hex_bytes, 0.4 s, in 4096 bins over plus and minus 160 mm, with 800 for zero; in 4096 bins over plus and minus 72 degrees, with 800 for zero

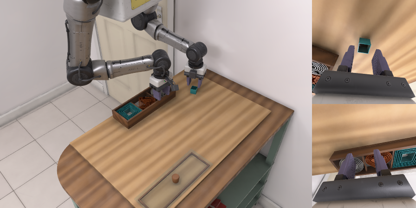R -2 819 996, -1 100 -2, -72 -2 -70, 44. L 161 856 1120, 0 100 0, 92 0 -39, 43. Base. Camera 928, -2 66 75, 100 3 0

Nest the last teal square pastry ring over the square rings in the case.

8008008008008008008818018008F48078038008A9800800800
